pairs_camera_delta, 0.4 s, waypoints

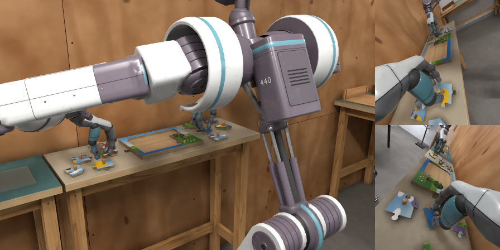R 82 2 1672, -3 96 29, -91 10 -40, 23, tips 21 36 154, 34 79 155, 9 81 154. L -317 101 1305, 3 94 33, -52 30 -80, 34, tips 21 -31 154, 34 -85 154, 9 -85 154. Base. Camera 552, -1 -95 -31

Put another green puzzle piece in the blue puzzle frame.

R: position x=+0 y=+6 z=+2 rotation rx=+0.1 ry=+0.0 rz=+0.1 grip=-15 thumb thumb_x=+0 thumb_y=+8 thumb_z=-1 index index_x=+0 index_y=-10 index_z=-1 middle middle_x=+0 middle_y=-8 middle_z=+0 | L: position x=+0 y=+0 z=+0 grip=-1 thumb thumb_x=+0 thumb_y=+0 thumb_z=+0 index index_x=+0 index_y=+0 index_z=+0 middle middle_x=+0 middle_y=+0 middle_z=+0 | base forward=+0 left=+0 turn_left=+0.0
